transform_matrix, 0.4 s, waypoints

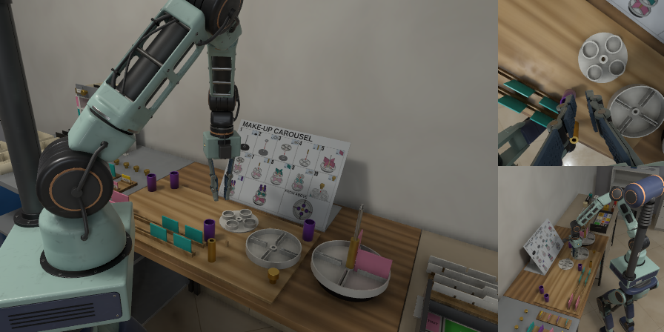R 335 328 150, 0 0 -100, 100 3 0, 20. Base. Camera 159 -562 639, 25 88 -40, 97 -26 5
matrix: -0.028 1.000 0.004 0.335 1.000 0.028 0.000 0.328 0.000 0.004 -1.000 0.150; gripper: 0.020
base: 0.000 0.000 0.000

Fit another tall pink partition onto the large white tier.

matrix: -0.316 0.949 0.002 0.211 0.949 0.316 -0.005 0.407 -0.005 0.001 -1.000 0.147
